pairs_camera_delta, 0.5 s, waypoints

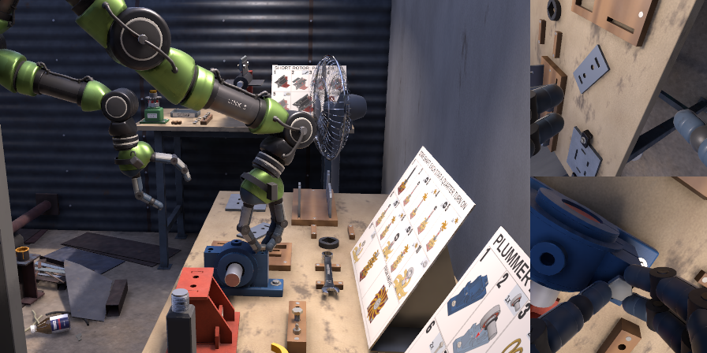R -5 132 1184, 1 96 27, 85 -15 51, 8, tips 0 -14 147, 12 13 148, -12 9 147. L -226 32 1435, 70 65 28, -69 72 5, 80, tips 0 50 145, 12 -48 146, -12 -48 146. Base. Camera 1350, 0 -96 -27

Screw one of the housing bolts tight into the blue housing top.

R: position x=+1 y=+2 z=+3 rotation rx=-0.3 ry=+78.6 rz=+22.1 grip=-8 thumb thumb_x=+0 thumb_y=+6 thumb_z=-2 index index_x=+0 index_y=-6 index_z=-2 middle middle_x=+0 middle_y=-1 middle_z=-1 | L: position x=+1 y=+0 z=+0 rotation rx=+0.0 ry=+0.0 rz=+0.1 grip=+1 thumb thumb_x=+0 thumb_y=+0 thumb_z=+0 index index_x=+0 index_y=+0 index_z=+0 middle middle_x=+0 middle_y=+0 middle_z=+0 | base forward=+0 left=+0 turn_left=+0.0
